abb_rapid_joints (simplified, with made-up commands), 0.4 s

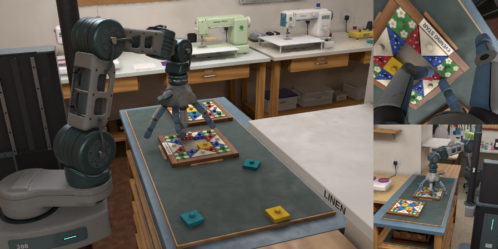R joints -73 -53 10 102 0 67 -54, -104 450 53, 0 0 -100, -100 -1 0, 21, tips 0 -18 157, 107 0 151, 0 22 157, -108 0 150. Torso joints 499. Base. Camera 991 192 547, -89 23 -39, 26 96 -4
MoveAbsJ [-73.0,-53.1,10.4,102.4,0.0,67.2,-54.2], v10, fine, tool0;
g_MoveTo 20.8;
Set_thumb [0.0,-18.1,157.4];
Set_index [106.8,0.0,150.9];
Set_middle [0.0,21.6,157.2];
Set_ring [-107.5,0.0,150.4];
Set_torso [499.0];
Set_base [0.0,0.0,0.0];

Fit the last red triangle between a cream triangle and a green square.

MoveAbsJ [-73.5,-53.7,10.8,103.0,-0.1,66.2,-53.6], v30, fine, tool0;
g_MoveTo 5.6;
Set_thumb [0.0,-13.7,155.4];
Set_index [106.4,0.0,151.1];
Set_middle [0.0,14.8,154.2];
Set_ring [-108.2,0.0,149.9];
Set_base [0.2,0.0,0.0];
